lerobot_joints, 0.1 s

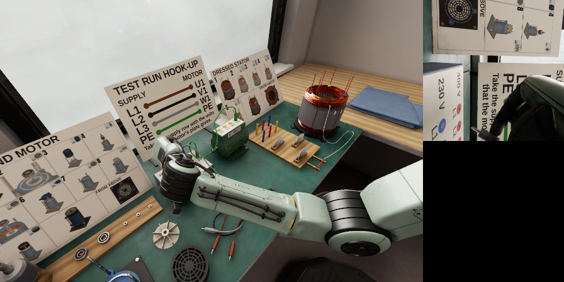R joints -38 25 83 -58 -72 0, 705 224 922, 37 -72 -58, 92 36 13, 0, tips 23 42 129, 25 66 131, 8 54 76, -13 52 67. Torso joints 620. Camera 272 431 1362, 60 -47 -65, -66 -75 -7
{"j1.pos": -37.9, "j2.pos": 25.4, "j3.pos": 83.1, "j4.pos": -57.7, "j5.pos": -72.5, "j6.pos": 0.0, "grip.pos": 0, "thumb_x.pos": 22.8, "thumb_y.pos": 42.4, "thumb_z.pos": 128.7, "index_x.pos": 24.7, "index_y.pos": 66.3, "index_z.pos": 130.8, "middle_x.pos": 8.3, "middle_y.pos": 54.4, "middle_z.pos": 76.1, "ring_x.pos": -13.5, "ring_y.pos": 51.8, "ring_z.pos": 67.3, "t1.pos": 620.1}

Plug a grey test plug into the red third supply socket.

{"j1.pos": -36.0, "j2.pos": 23.8, "j3.pos": 82.9, "j4.pos": -59.4, "j5.pos": -66.7, "j6.pos": -6.8, "grip.pos": 0, "thumb_x.pos": 23.2, "thumb_y.pos": 47.9, "thumb_z.pos": 126.2, "index_x.pos": 25.7, "index_y.pos": 61.1, "index_z.pos": 127.7, "middle_x.pos": 8.3, "middle_y.pos": 54.4, "middle_z.pos": 76.0, "ring_x.pos": -13.4, "ring_y.pos": 51.4, "ring_z.pos": 67.6, "t1.pos": 620.1}
